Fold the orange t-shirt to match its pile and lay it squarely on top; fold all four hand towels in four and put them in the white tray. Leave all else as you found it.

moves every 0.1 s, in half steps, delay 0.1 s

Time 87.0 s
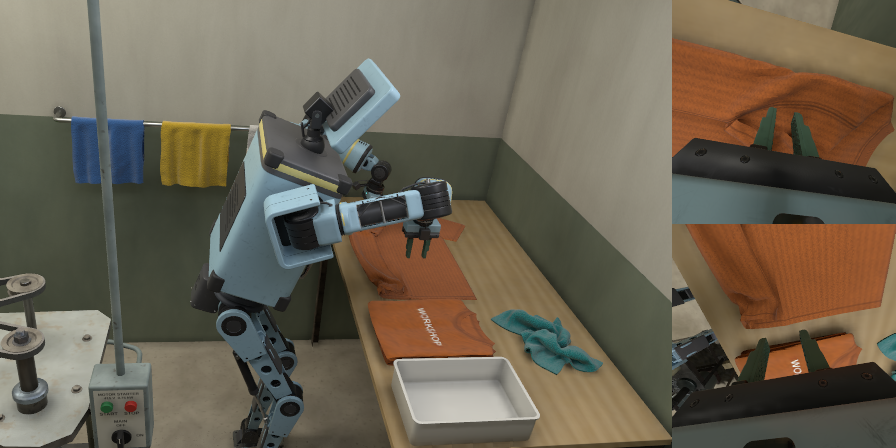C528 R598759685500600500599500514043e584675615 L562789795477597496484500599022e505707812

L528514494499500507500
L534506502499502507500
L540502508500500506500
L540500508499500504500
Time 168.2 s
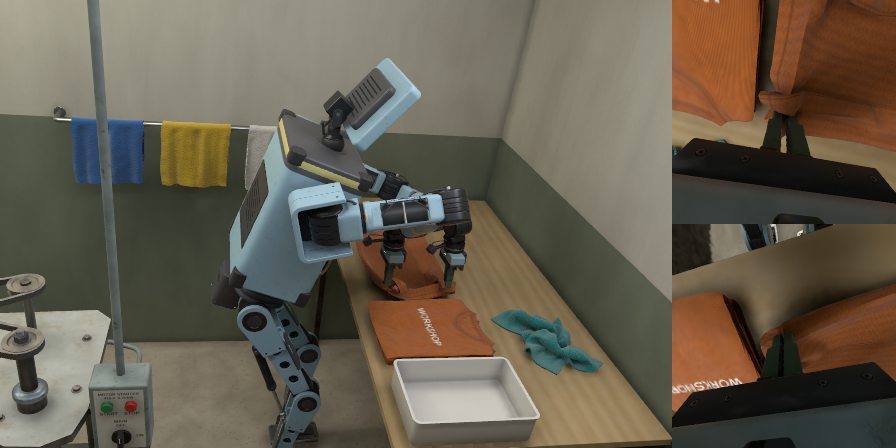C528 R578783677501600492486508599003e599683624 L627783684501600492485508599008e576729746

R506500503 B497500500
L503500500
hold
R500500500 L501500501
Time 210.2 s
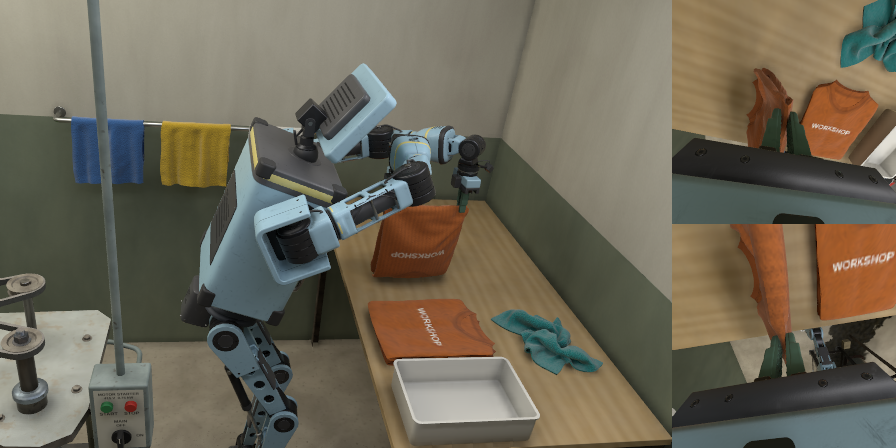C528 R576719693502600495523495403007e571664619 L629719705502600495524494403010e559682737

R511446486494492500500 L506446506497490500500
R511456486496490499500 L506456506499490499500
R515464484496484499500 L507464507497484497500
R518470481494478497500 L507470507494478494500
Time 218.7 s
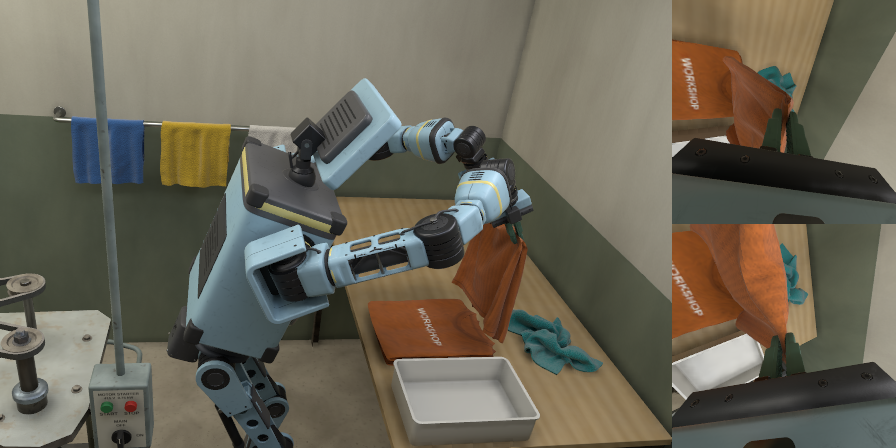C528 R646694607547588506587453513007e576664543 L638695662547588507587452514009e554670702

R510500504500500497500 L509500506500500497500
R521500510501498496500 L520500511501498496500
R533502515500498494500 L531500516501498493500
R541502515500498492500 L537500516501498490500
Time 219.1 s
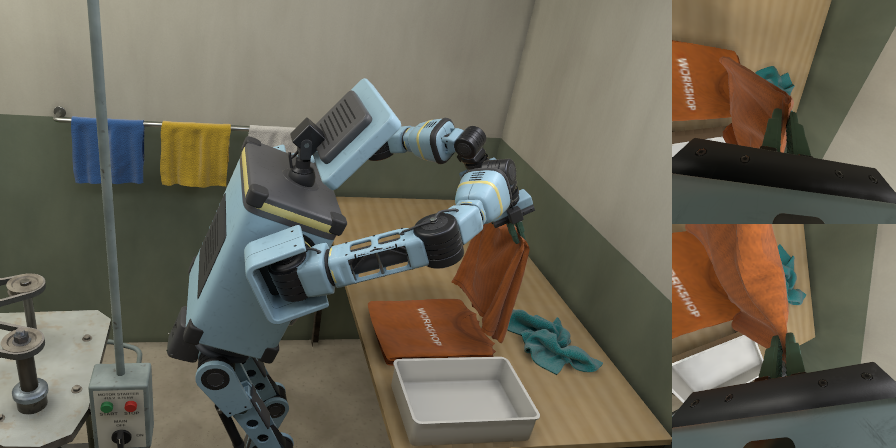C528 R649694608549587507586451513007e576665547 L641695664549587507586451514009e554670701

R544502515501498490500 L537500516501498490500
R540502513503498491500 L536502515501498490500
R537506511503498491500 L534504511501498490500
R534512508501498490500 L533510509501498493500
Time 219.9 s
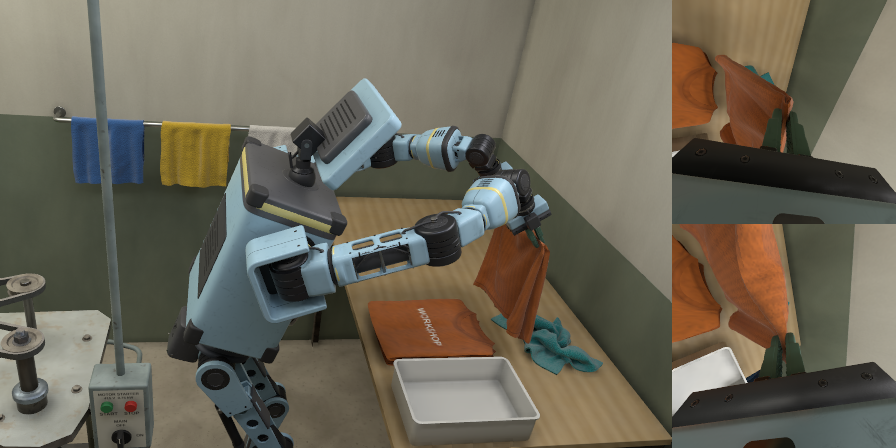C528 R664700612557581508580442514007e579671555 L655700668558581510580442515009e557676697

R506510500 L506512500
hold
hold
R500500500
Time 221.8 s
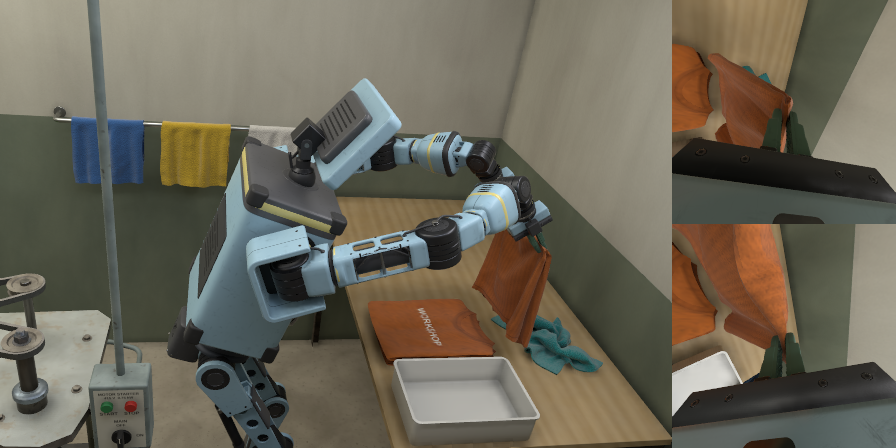C528 R665703612559581509579441513007e579672554 L655703668559580510579440514009e557677698

R477522495 L477524498500500497500e489504534
R472526495501500496500 L470528496
R465530494 L463532495500500497500
R460534492501500496500 L459534494499500496500
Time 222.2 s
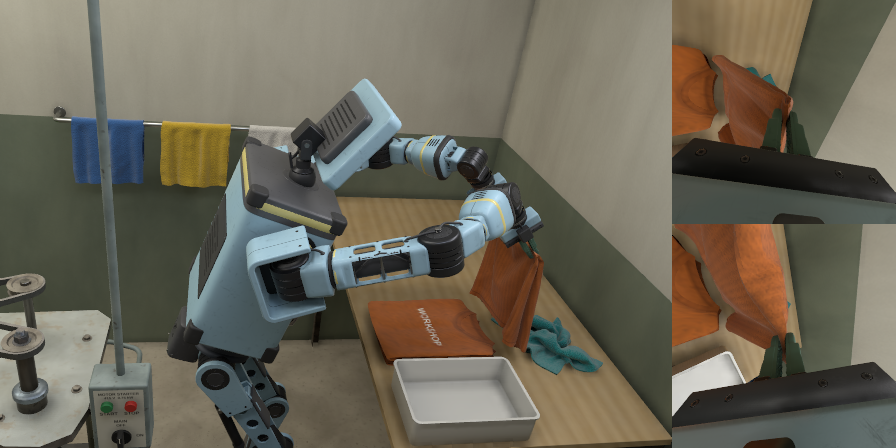C528 R659708611561579509578438513007e579673545 L650708668561579510578439514009e555678705

R456536491 L457536492500500497500
R453536491500500497500 L455538492500500497500
R453534491500500497500 L453536491500500497500
R452534492500500497500 L452536492500500497500
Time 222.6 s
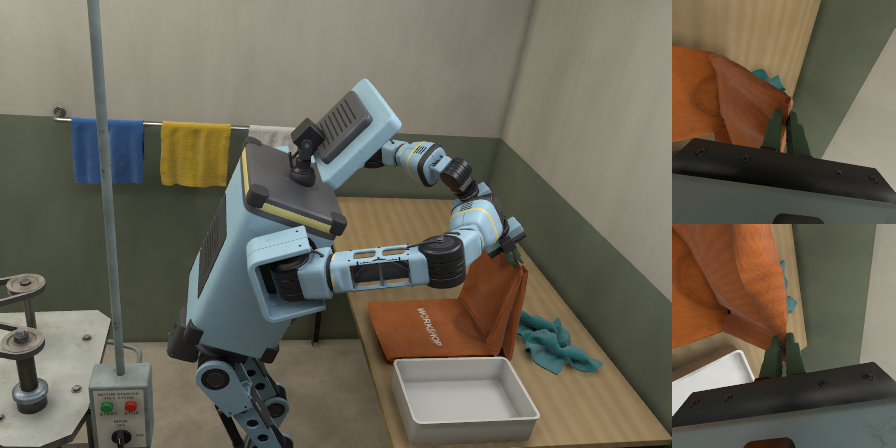C528 R650716609563577509576436513007e579674536 L640716666563577510576436514009e551682714

R452534492501500496500e495500470 L453534491500500497500e485508527
R453536491 L453536491500500497500e486506523
R456534491501498499500 L455536492
R455536492501498499500 L455538492501500499500
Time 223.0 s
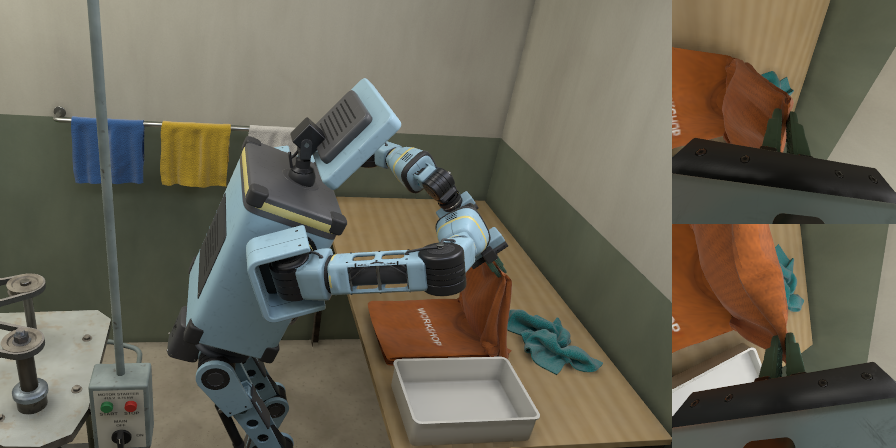C528 R640723608565575510574434513007e578675530 L630723664565575511574434514009e548684719

R455538492500500497500 L455538492500500497500
R455536492500500497500 L455536492500500497500
R456536491500500497500 L455538492500500497500
R456536491500500497500 L457538492500500497500
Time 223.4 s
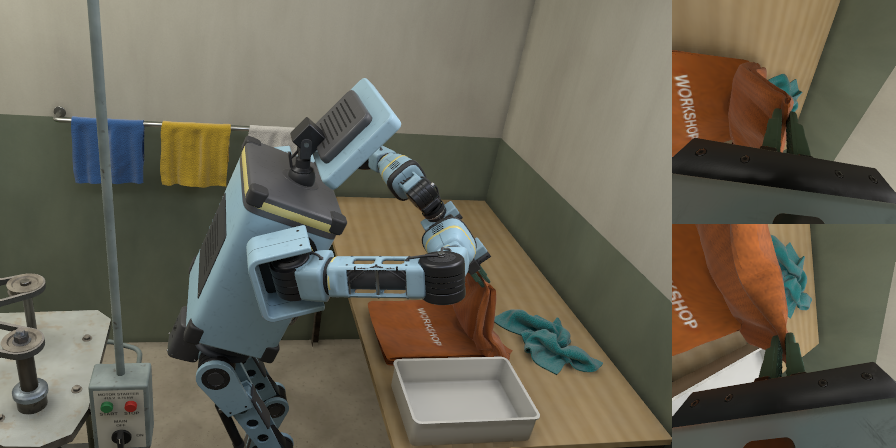C528 R630732606567574510573433513007e578678526 L620732662567574511572432514009e546688723

R457538492500500497500 L457540492500500497500
R457538492501500496500 L456538494
R457540492 L457540492501500499500e497514506
R457540492 L459540491e500514503
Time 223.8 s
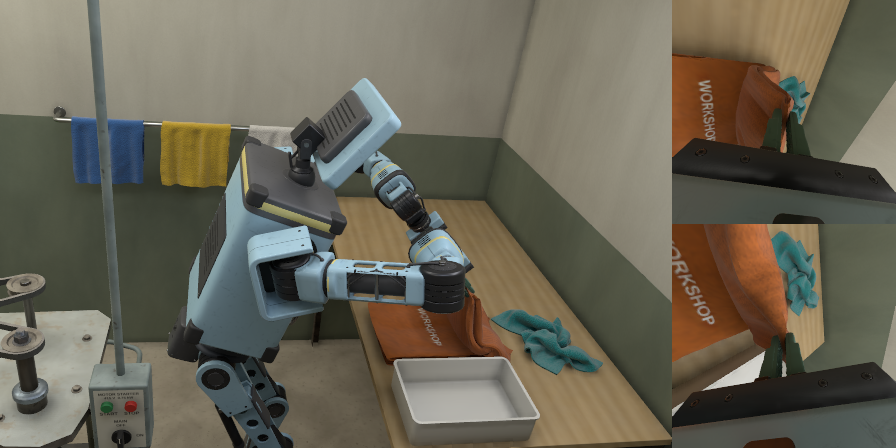C528 R621740605569572510571431512007e578682524 L611740661568572511571431513009e545692725

R457540492500500497500e503514500 L459540491500500497500e500520503
R457540492 L457540492500500497500e500524500
R459538494500500497500 L457540492500500497500e500524500
R460540492501500499500 L459542494500500497500
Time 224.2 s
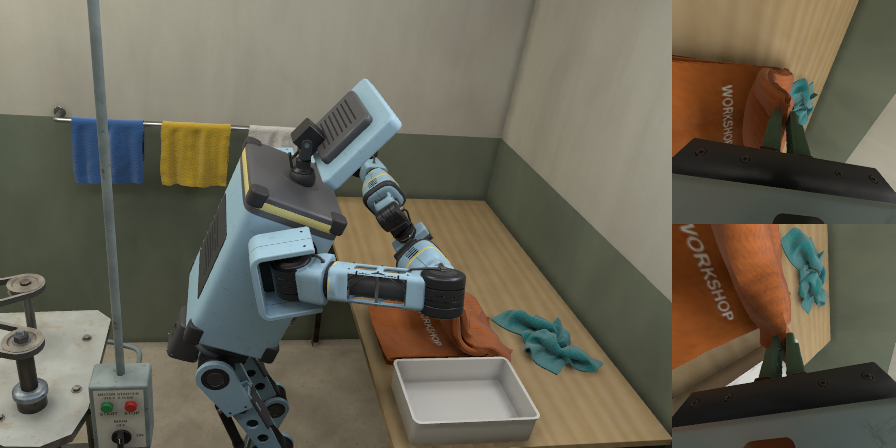C528 R612749603570571510570429512007e579686524 L602749659570571512569429513009e545697725

R460542492501500499500 L460542492
R460540492500500497500 L460540492500500497500
R459542494501500496500 L459542491501500496500
R459540494501500496500 L457542492501500496500
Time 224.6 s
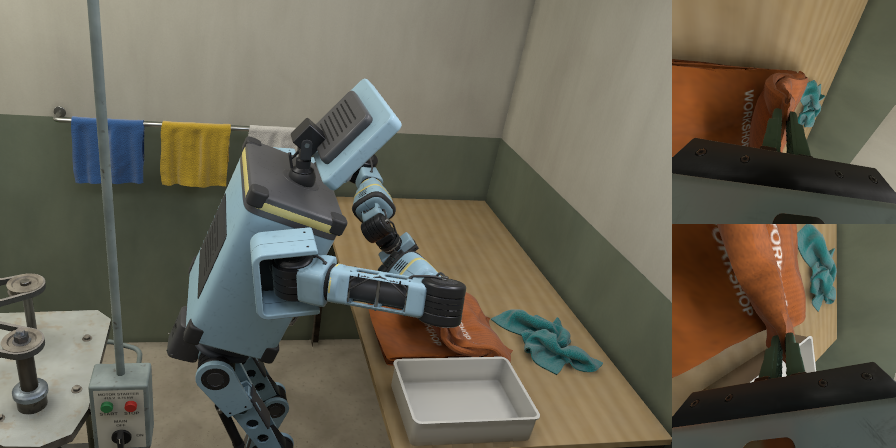C528 R603758602571569511568428512007e579693525 L593758657572569512568427513009e545704725

R459540491501500496500 L460540492501500496500
R460540492500500494500e505532515 L460540492501500496500e503530489
R460542492500500494500e505534518 L460542492500500494500e504532487
R459540494501500496500e503538517 L459542494
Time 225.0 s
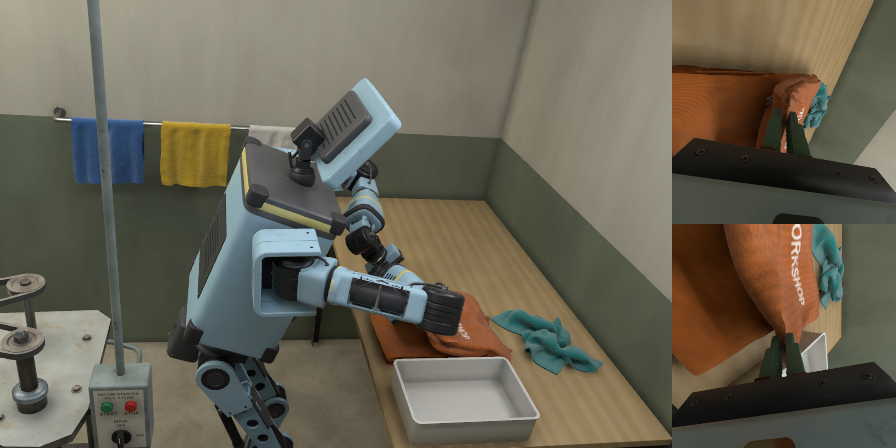C528 R594767600574566511565425512007e580700528 L585767655574566512565425512009e546711723

R459542494501500496500e502542518 L459542494501500496500
R462540494501500496500e502536524 L460538492501500496500
R457542492501500496500e508510547 L460540492501500496500
R459540491e511482572 L462538494500500494500
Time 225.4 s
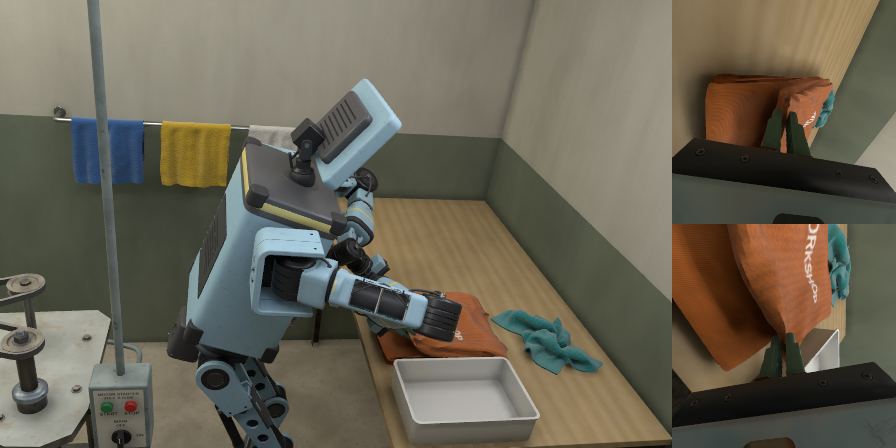C528 R585776598576564512563423511007e581707534 L576776654576564513563423511009e546719719

R466532492499500496500e510474579 L465532494
R470528493e506488572 L469530495500500497500
R476522493500502497500e502496555 L476522496
R481518493e501500540 L482518496501498499500
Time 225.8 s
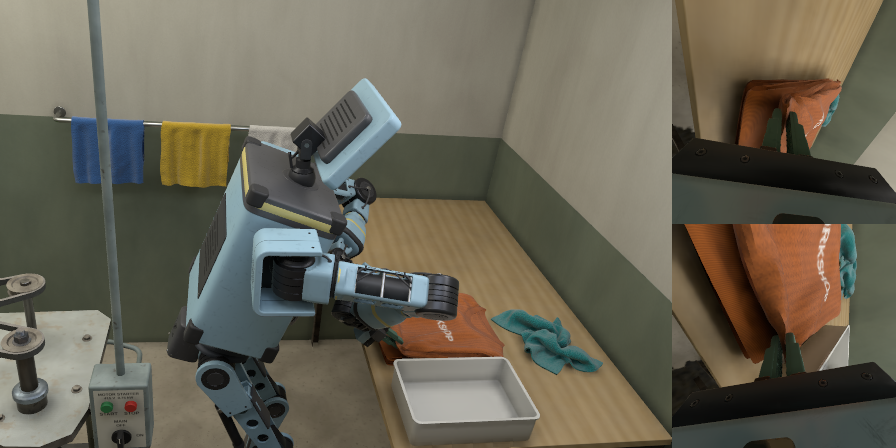C528 R579782597578561512560421511007e583704549 L569782653578562513561421511009e545726716

L490508496
R496504499 L496506499500500500500
hold
hold
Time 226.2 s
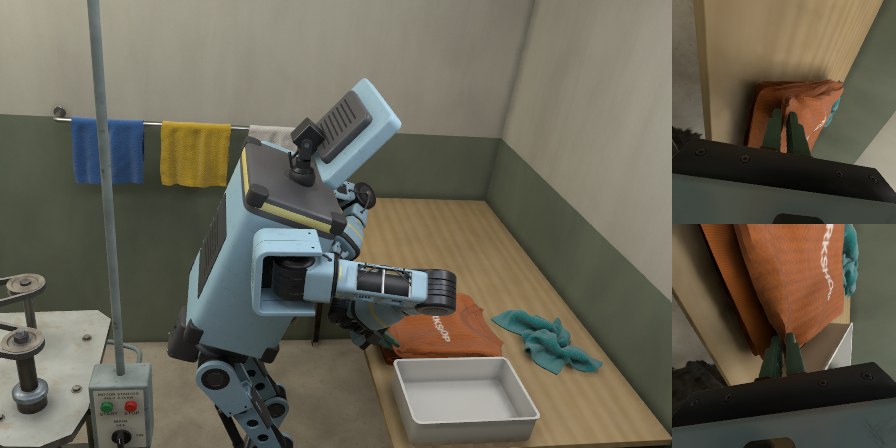C528 R578783597578561512560421510007e583704552 L568783652578561514560420511009e545727715

L497500500
hold
R499500501499500501500
R493502499500498506500 L493502502499500507500
R487502499499498510500 L484504502497500511500
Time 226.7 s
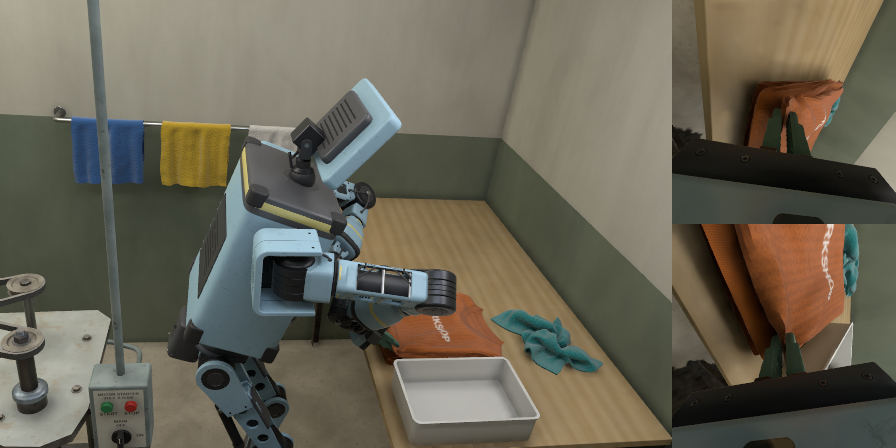C528 R577783597578562512561421511007e583703551 L568783652578561514560421511009e545727716

R483502497497498514500 L480504500497502514500
R480504498499498516500 L479506502499502516500
R480504498499498516500 L480506503499500516500
R486502497497498511500 L482506502499500516500
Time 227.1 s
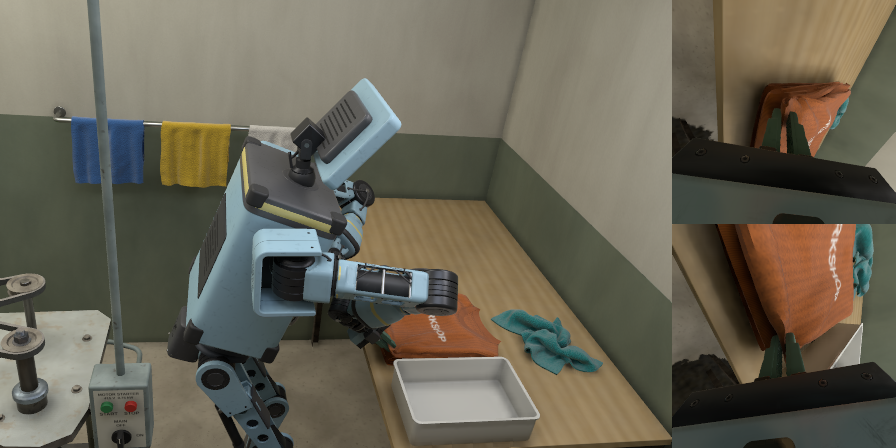C528 R574784596571569512568428512007e583702548 L564784653572568512567427512010e544727718

R493502499
R497502500500500503500
hold
hold
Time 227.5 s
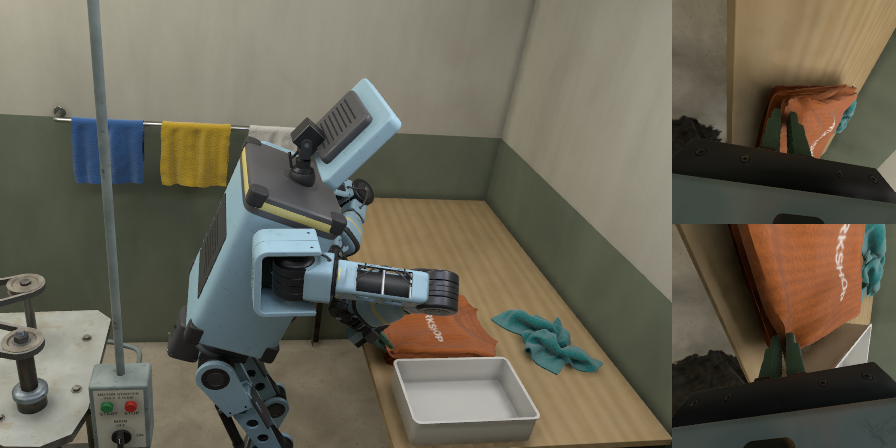C528 R573784596568572512571431513007e583701548 L563784653569571512570430512010e544726718

L500500500500500500500
hold
hold
hold
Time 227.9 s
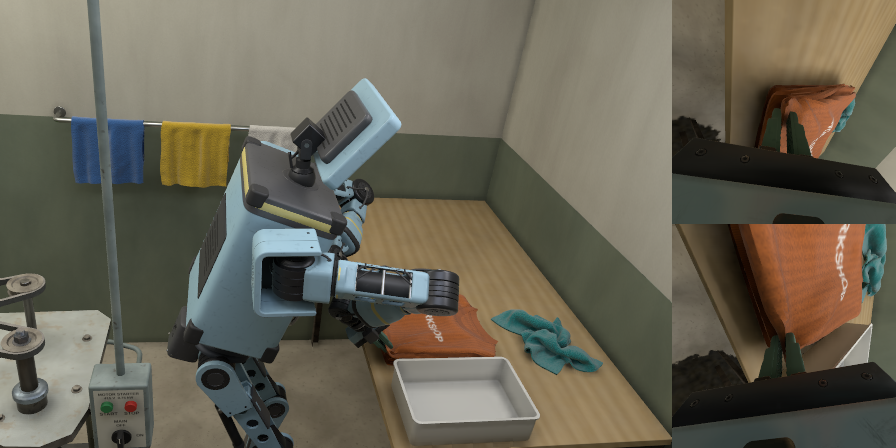C528 R573784596568572512571431513007e583701548 L563783653570570512569429512009e544726718

R497500500500500500507 L497502500500500503510
L497502500500500503505
hold
R501500501500500500497
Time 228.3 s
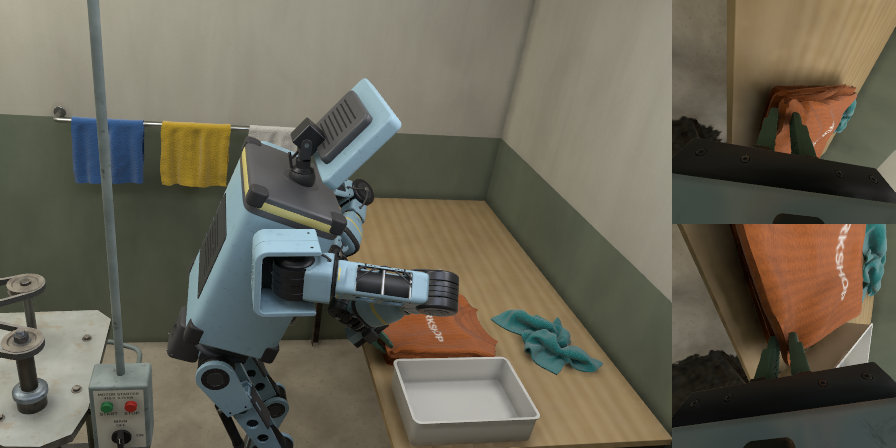C528 R572784596568572512571431513014e583701548 L563784653569571512570430512015e544726718

hold
hold
R500500500500500500510 L500502500500500500507
R500498500 L499502501499500501500
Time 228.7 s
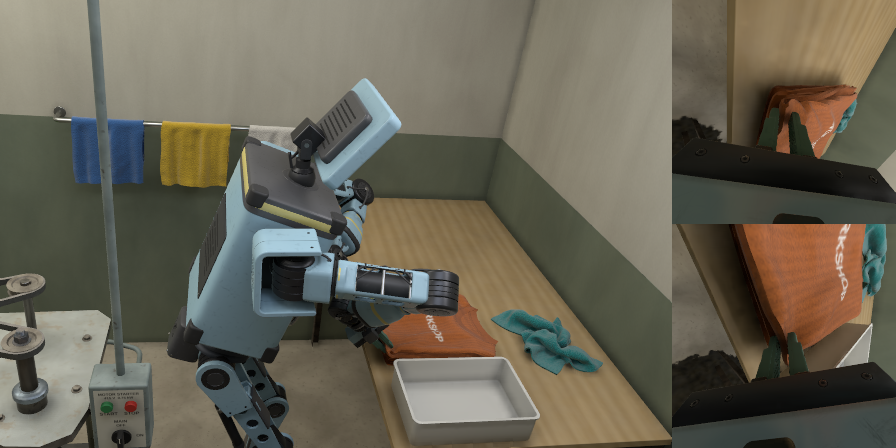C528 R572784596568572512571431513017e583701548 L563784653569571512570430512016e544726718

R500496500500500500509 L497502500500500503510
L497498500
R500498500 L499498499499500501500
R496498499499500504500 L494500500499500504500
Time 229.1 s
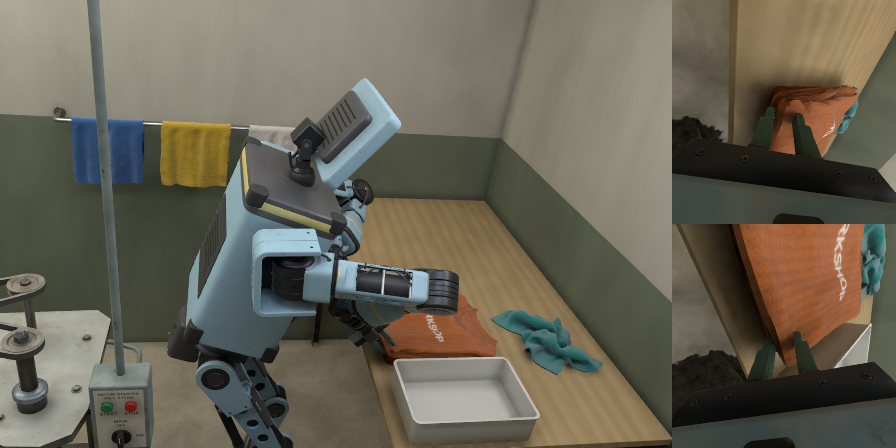C528 R572784596568572512571431513026e583701548 L562784653568572512571431512026e544726719

R489498497497500509500 L490500499499500507500
R484500496497500511500 L484498499499500513500
R482498496497500514500 L480496498497500517500
R479492496498500520500 L479494496496500518500
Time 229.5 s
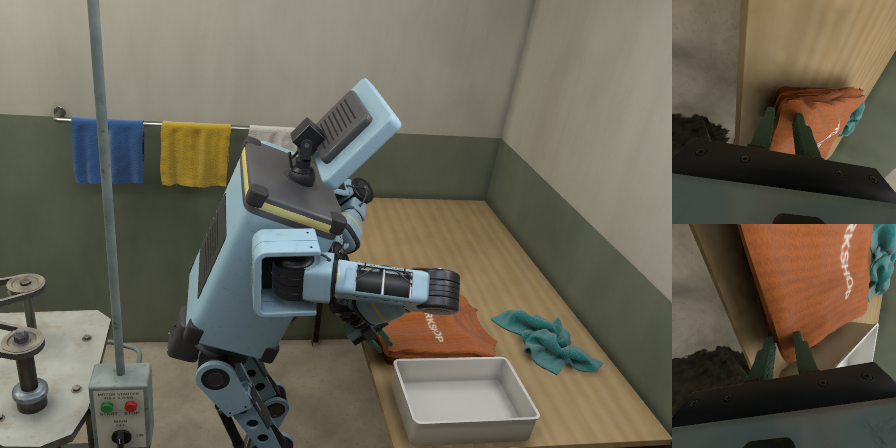C528 R569783596562578511576437514026e583699546 L559783652562578510577438513026e543725720

R479488496495500523500 L479490496496500521500
R484486496495500523500 L483486497496500524500
R489484497496500524503 L489482500496500524503
R493476499495500526500 L494476500496500524500
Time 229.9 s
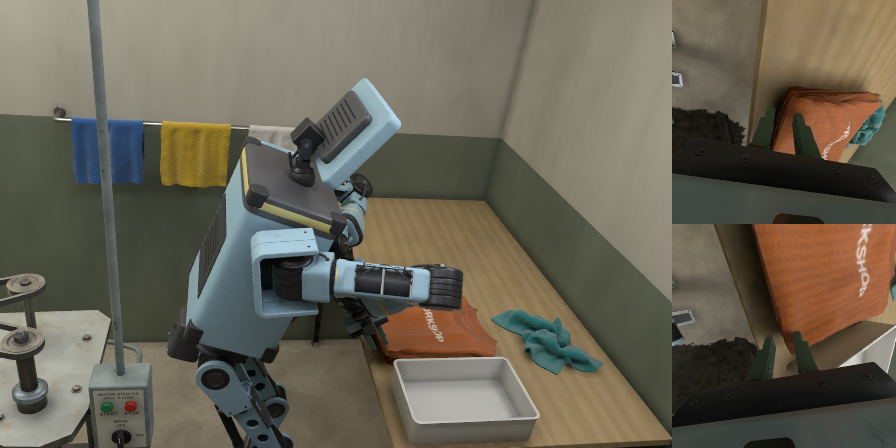C528 R566780595548587508586451515029e582693540 L555780652548588508586452515029e543722722

R496468499495500526500e491442472 L497468500498500526500
R499462499495500526500 L500460500496500527500
R501456499495500526504 L500456500496500527504
R506454500496500521500 L504454501496500521500
